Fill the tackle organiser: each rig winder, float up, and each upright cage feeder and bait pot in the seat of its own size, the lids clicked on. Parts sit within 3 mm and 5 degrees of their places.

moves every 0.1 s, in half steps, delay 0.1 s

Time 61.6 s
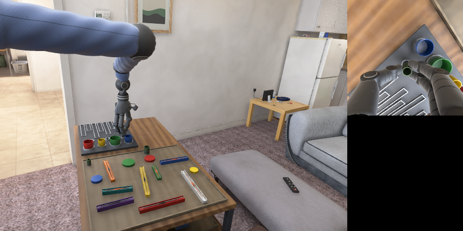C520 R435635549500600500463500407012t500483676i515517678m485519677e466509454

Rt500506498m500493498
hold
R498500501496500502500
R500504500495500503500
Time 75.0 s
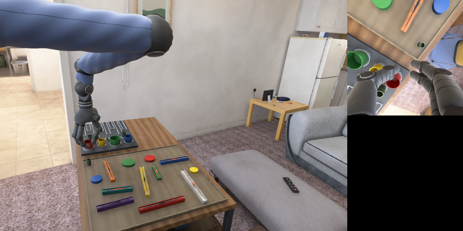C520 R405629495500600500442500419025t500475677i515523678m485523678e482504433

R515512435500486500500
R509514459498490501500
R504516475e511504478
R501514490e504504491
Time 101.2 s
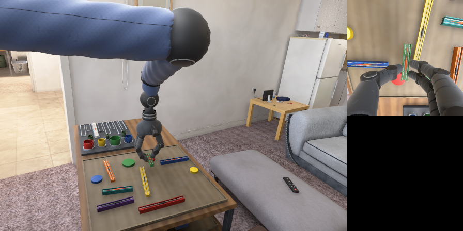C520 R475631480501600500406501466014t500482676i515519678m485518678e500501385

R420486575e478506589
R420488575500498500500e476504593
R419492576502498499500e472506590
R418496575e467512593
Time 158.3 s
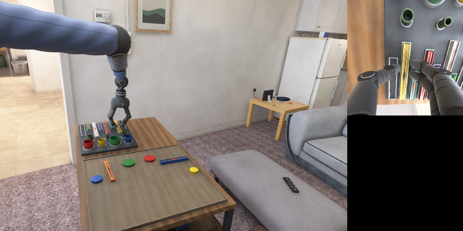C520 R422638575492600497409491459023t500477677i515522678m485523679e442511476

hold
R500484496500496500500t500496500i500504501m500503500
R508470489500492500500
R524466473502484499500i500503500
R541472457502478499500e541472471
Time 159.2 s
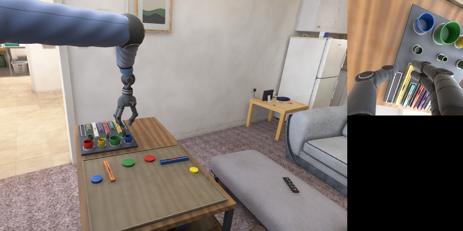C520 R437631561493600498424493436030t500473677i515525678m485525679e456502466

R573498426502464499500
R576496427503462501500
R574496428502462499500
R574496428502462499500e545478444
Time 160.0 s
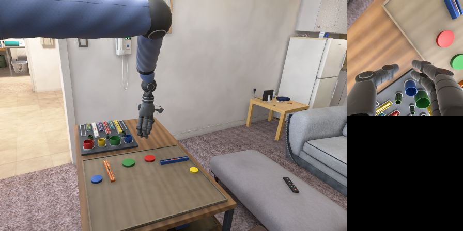C520 R470630531496600499469498405030t500473677i515525678m485525679e479490438

R575502425501462497500e540514431
R576500427501462497500
R574500428501462497500e528508439
R573502429501462497500e531518431
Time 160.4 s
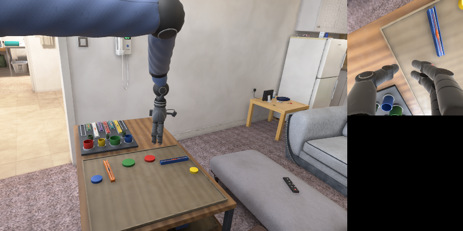C520 R487631515498600499497499400030t500473677i515525678m485525679e487489423

R573504429501464497500e526512438
R572506431501464497500e524514439
R563510441501468497500e520526446
R551518447501474497500e514524458
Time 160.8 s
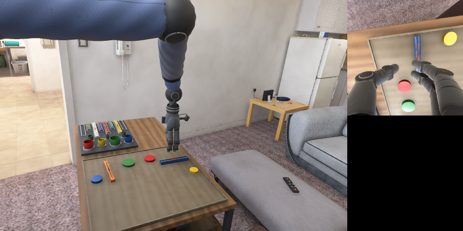C520 R503633501499600500524500403030t500473677i515525678m485525679e494491408

R533520464499482498500
R517520482500490500500
R506514494
R500508496
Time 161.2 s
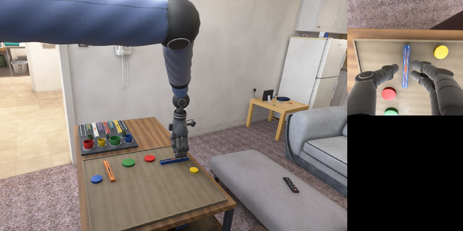C520 R510638494499600500536500407030t500473677i515525678m485526679e496494402

hold
R497498499
hold
hold
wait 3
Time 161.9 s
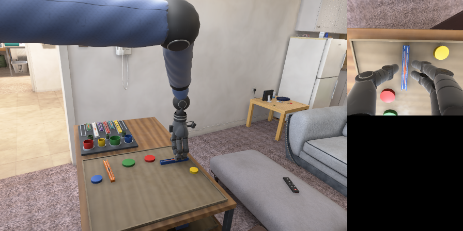C520 R510639494500600500535500406030t500473677i515525678m485526679e496495402

hold
R496496502
hold
R497496499
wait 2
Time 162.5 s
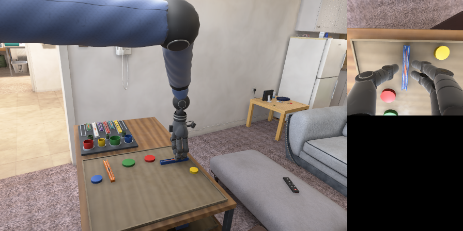C520 R510639494500600500535500406030t500473677i515525678m485526679e496495402

R493502499500498500500
R488510500t500505499i500496500m500494499
R490516499i500495500
R495518498t500505500m500494500
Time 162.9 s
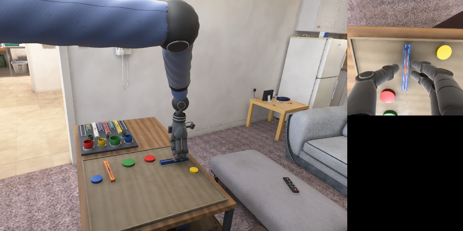C520 R509641494499600500536500407026t500475676i515524678m485523678e496496402

R497512499t500504500i500495500m500495500
R497506499t500504500i500495500m500495500
Rt500504500i500495500m500495500
Rt500499500i500499500m500499500
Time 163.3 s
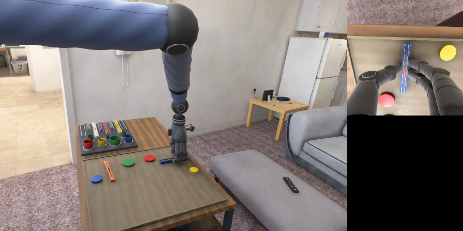C520 R509643494499600500536500407016t500480676i515518678m485517678e496498403

Rt500502499i500499499m500498499
Rt500506498i500497499m500496498
Rt500509497i500495498m500494498
Rt500508497
R497494499i500494498m500494498
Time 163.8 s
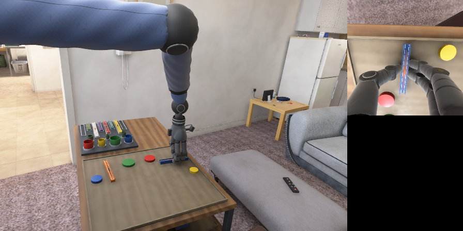C520 R509644494499600500536500407014t500481676i515518678m485517678e496498403

R496484502499502498500
R492472507499504498500
R478470523500512500500
R460474540501520502500
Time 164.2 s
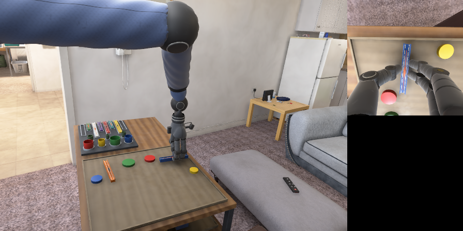C520 R508640496500600500534500406014t500481676i515518678m485517678e496496403

R445482557498528501500
R437486568498532501500
R432488576498534501500e474516573
R432490576499534503500e471516573
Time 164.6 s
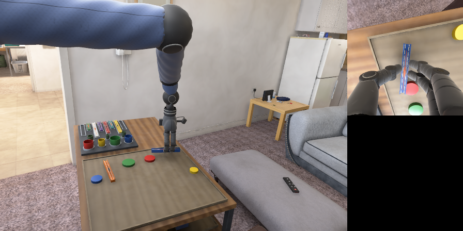C520 R497637508499600500513500401014t500481676i515518678m485517678e493498412

R429492575499534503500e469522572
R431492574498534501500e465524574
R431494574498534501500e462524576
R430496577500536500500
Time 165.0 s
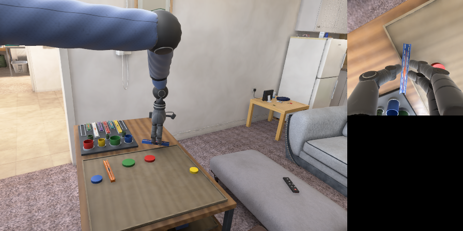C520 R482636524497600499488498401014t500481676i515518678m485517678e486500426

R430496577500536500500
R431498574498534501500
R432496576498534501500
R430496577498534501500
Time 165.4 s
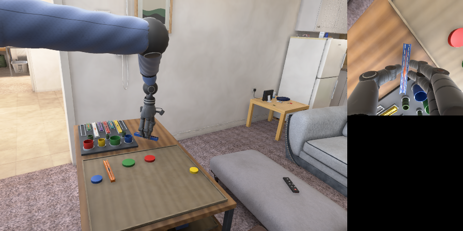C520 R468636541496600498463497407014t500481676i515518678m485517678e477505441

R430496577498534501500
R431496574500534500500
R431498574500536500500
R432496576498536501500
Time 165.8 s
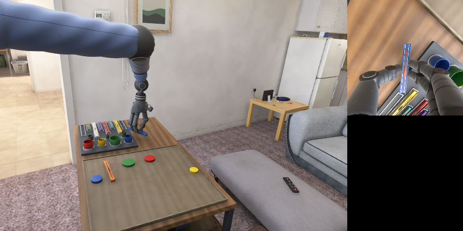C520 R453636557494600498440495420014t500481676i515518678m485517678e465510455

R429498575497534499500e412522582
R429498575497534499500e408520577
R432496576498534501500
R435496572498534501500
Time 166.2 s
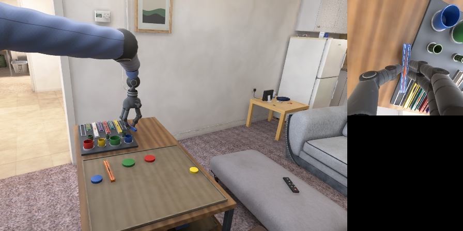C520 R439636574493600497421493439014t500481676i515518678m485517678e449514470

R442494561499528498500
R450496550499524498500
R462498539499516498500
R473500526500510500500e425510538
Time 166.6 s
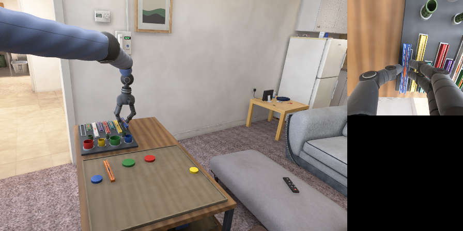C520 R427636586492600497411491456014t500481676i515518678m485517678e430518483

R485502510e454504525
R496502500e472504515
R498504496e479510511
R498502496
